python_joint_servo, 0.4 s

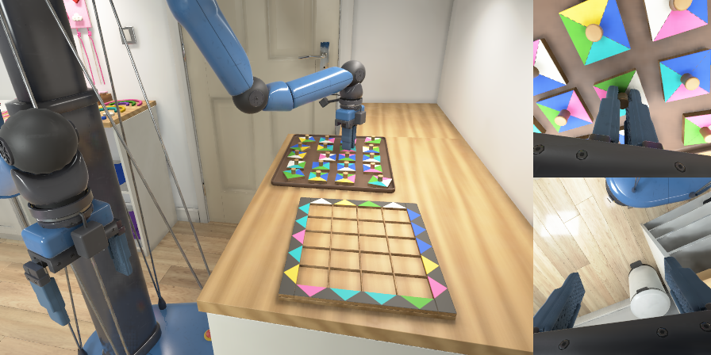R joints 8 -26 140 0 -114 -8, 258 -239 84, 0 0 -100, 0 100 0, 94. L joints 51 20 80 0 -100 -65, 380 589 25, 0 0 -100, 24 97 0, 12. Torso joints 691. Base. Camera 672 -436 430, -46 77 -44, 87 48 -5
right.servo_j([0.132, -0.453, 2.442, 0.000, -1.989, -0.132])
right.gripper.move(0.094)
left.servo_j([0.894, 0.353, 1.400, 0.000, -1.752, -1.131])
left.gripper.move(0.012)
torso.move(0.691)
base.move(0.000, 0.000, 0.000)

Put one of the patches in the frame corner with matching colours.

right.servo_j([0.133, -0.453, 2.441, 0.000, -1.989, -0.133])
left.servo_j([0.875, 0.350, 1.501, 0.000, -1.848, -1.087])
left.gripper.move(0.006)
